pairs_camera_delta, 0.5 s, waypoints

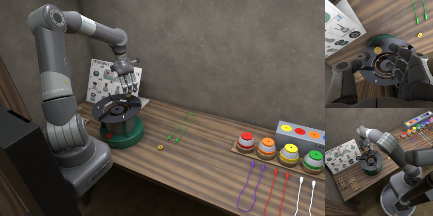R -195 -112 1387, 10 82 57, 47 47 -75, 48, tips 0 -36 176, 30 35 178, 0 35 178, -30 35 178. Base. Camera 1764, -8 -81 -58

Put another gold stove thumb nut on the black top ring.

position x=+30 y=+6 z=-50 rotation rx=-3.1 ry=-31.9 rz=-22.7 grip=+4 thumb thumb_x=+0 thumb_y=-2 thumb_z=+0 index index_x=+0 index_y=+2 index_z=+0 middle middle_x=+0 middle_y=+2 middle_z=+0 ring ring_x=+0 ring_y=+2 ring_z=+0 | base forward=+0 left=+0 turn_left=+0.0
